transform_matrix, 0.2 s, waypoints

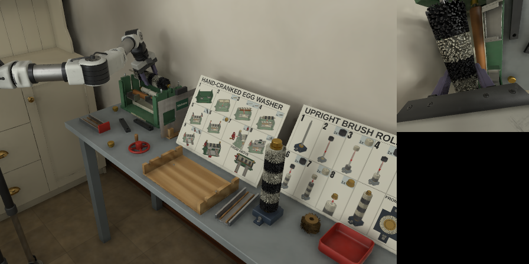R 846 257 951, 31 15 -94, -84 -42 -34, 54. Base. Camera 572 -1267 1529, 27 83 -49, 95 -32 0
matrix: 0.442 -0.843 0.307 0.846 -0.897 -0.416 0.150 0.257 0.002 -0.342 -0.940 0.951; gripper: 0.054
base: 0.000 0.000 0.000

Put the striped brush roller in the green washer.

matrix: 0.441 -0.843 0.309 0.846 -0.897 -0.415 0.150 0.257 0.002 -0.343 -0.939 0.948; gripper: 0.037
